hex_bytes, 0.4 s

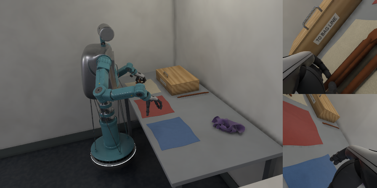R 16 810 1367, 6 100 -6, 73 0 69, 96, tips 15 -12 123, 21 106 124, 4 106 125. L -79 931 2112, -3 99 12, -97 0 -24, 4, tips 18 -32 106, 19 -59 107, 7 -44 64. Base. Camera 963, -4 44 90, 100 8 0

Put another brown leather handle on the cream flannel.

80080080080080080000080080080080080080080080080088C8388807F87FB7BBFDB800800800800800800800800800800800800
